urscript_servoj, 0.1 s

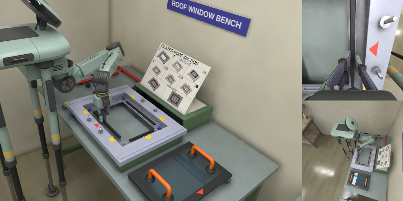R joints -5 107 72 141 -114 -87 -48, 322 -275 95, 0 -2 -100, -100 1 0, 11. Torso joints 605. Base. Camera -259 -1284 953, 57 63 -53, 77 -63 8
servoj([-0.0819, 1.8649, 1.2502, 2.4540, -1.9825, -1.5222, -0.8331])
rq_move(233)
set_torso([0.605])
set_base([0.000, 0.000, 0.0000])

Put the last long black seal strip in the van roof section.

servoj([-0.0804, 1.8587, 1.2674, 2.4611, -1.9650, -1.5144, -0.8371])
rq_move(242)
